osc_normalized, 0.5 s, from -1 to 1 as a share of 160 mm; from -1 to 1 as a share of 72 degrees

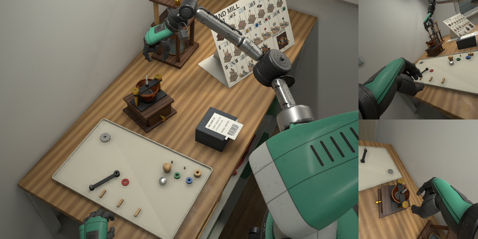R 589 -475 1097, 2 1 -100, 96 28 2, 19, tips 15 23 124, 16 70 125, 7 44 74, -10 40 66, -21 39 60. L 564 85 968, 1 -55 -83, -41 76 -51, 16, tips 15 -32 124, 21 -62 125, 4 -62 125, -13 -63 122, -28 -65 109. Base. Camera 256 473 2004, 16 -61 -78, -97 -25 -1

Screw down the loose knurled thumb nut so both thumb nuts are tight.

[0.000, 0.000, 0.000, 0.000, 0.000, 0.000, -0.41, 0.000, -0.219, -0.002, 0.000, 0.217, -0.006, 0.000, 0.000, 0.000, 0.000, 0.000, 0.000, 0.000, 0.000, 0.000, 0.000, 0.000, 0.000, 0.000, 0.000, 0.000, 0.67, 0.000, 0.000, 0.000, 0.000, 0.000, 0.000, 0.000, 0.000, 0.000, 0.000, 0.000, 0.000, 0.000, 0.000, 0.000, 0.000, 0.000, 0.000]
